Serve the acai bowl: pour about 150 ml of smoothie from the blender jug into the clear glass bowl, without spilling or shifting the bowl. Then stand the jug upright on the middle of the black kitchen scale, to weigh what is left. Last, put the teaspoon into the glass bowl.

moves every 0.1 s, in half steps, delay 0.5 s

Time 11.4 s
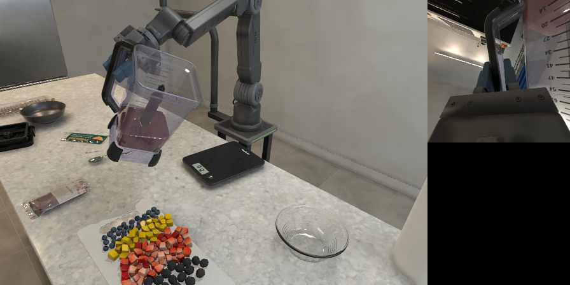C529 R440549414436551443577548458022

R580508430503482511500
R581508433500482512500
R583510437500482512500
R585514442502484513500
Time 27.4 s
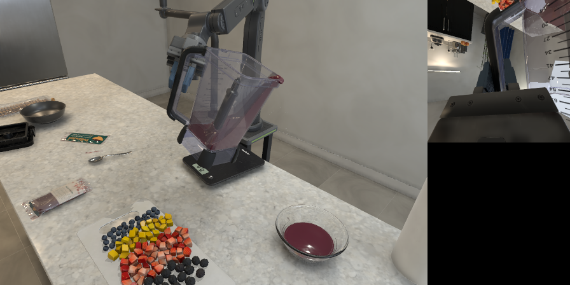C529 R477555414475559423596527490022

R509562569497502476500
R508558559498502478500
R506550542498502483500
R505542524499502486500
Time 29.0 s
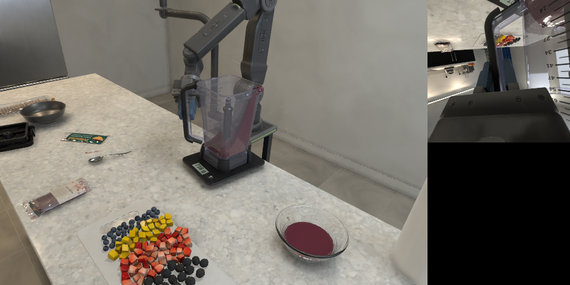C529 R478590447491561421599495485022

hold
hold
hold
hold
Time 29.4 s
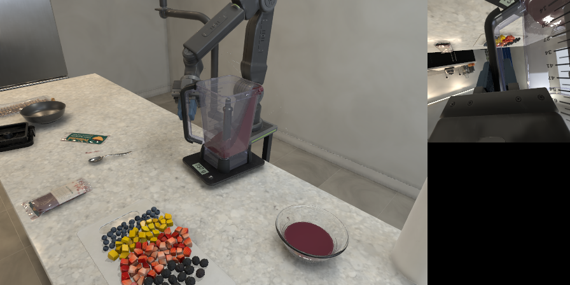C529 R478590447492561421599494485022

hold
hold
hold
R501504498502498501522
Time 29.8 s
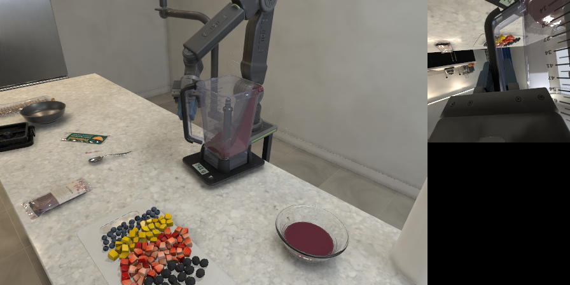C529 R478590447492561421599494485022

hold
hold
hold
R502502501501500503500
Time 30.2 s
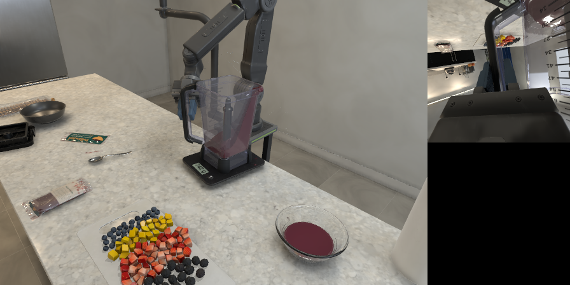C529 R478590447492561421599494485022

hold
hold
hold
R500496504
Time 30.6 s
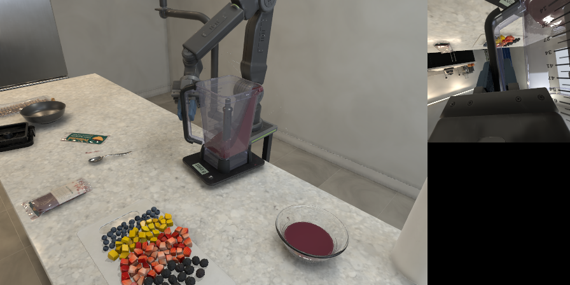C529 R478591447492561421599494485022

R502492513
R502484522
R502476529
R499474538501502498484
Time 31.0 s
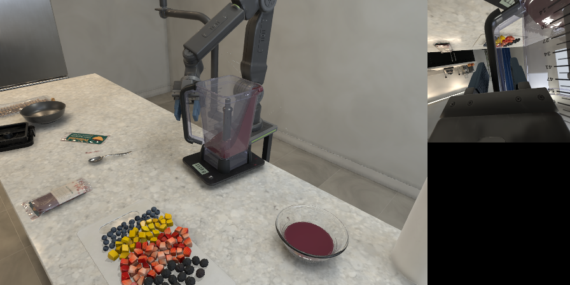C529 R478591447491562422599495485044

R495476545504504497500
R485484547509506496500
R474494547515510494500
R460506544519514490500
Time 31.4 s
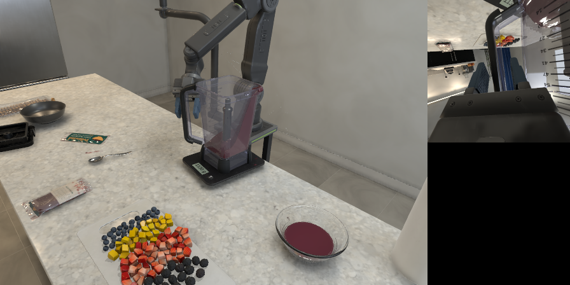C529 R479589450491562422599495485044

R448514540523518488500
R440518533526520487500
R438518525527520485500
R435518514526520482500
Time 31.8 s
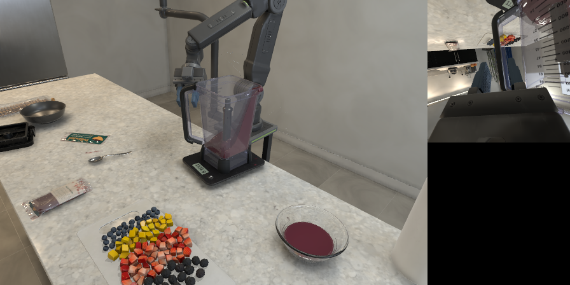C529 R478584459491564424598494483030

R433518502526520482500
R432518487525520484500
R430520474525522484500
R430526466525524484500
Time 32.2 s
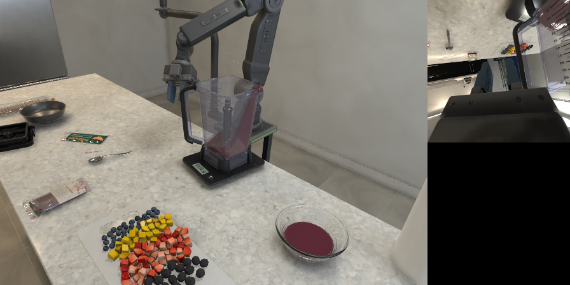C529 R467586468488576437595489469028

R432530458524524486500
R436536455523524488500
R439540457523524488500
R444544462522524489500
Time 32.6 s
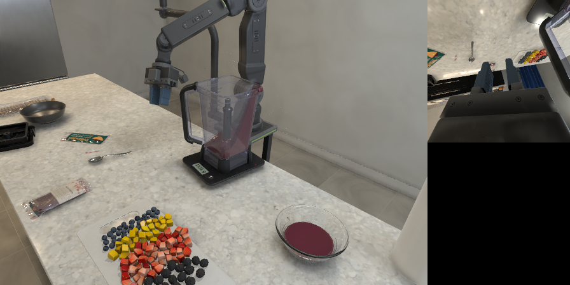C529 R453590469491588454587484453028

R446546470523526492500
R451544482524526495500
R456540492521524496500
R465532497515520497500
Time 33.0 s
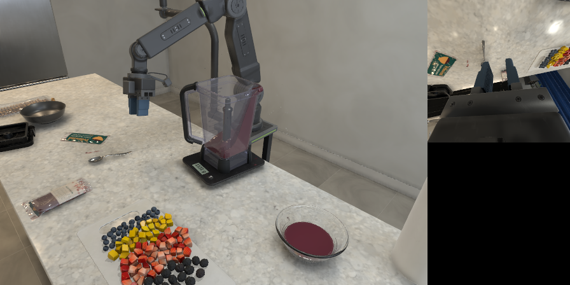C529 R438597460495596472576485436028

R475524500512514500500
R486514501507508499500
R495506502
hold
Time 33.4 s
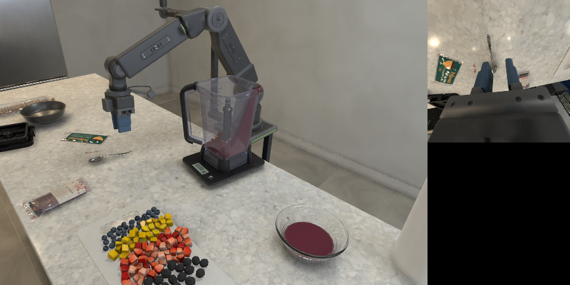C529 R426606454499600490561493421028

hold
hold
R500510500
R500524500
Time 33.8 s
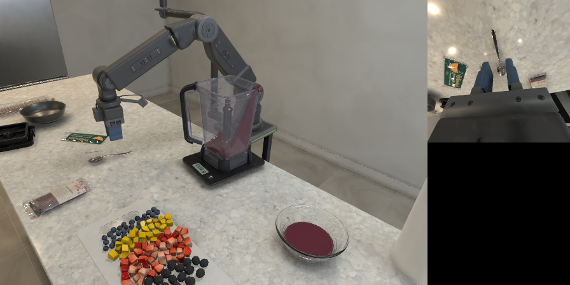C529 R420612454500600500552500415028

R500538500
R501548503
R501552503502502501500
R501546503
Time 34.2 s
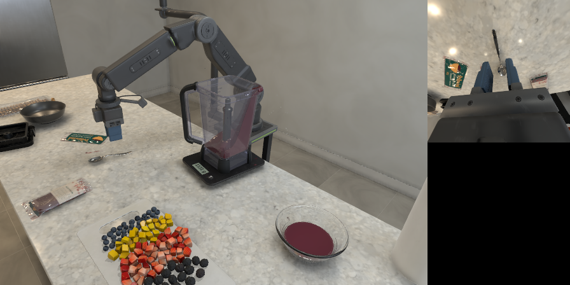C529 R420612454500600500552500414028

R502538501500500500500
R500528500
R500520500
R500512500
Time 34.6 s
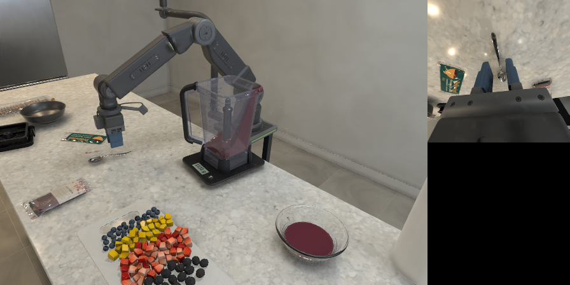C529 R420619454500600500552500415028

hold
hold
R500500500500500500472
hold
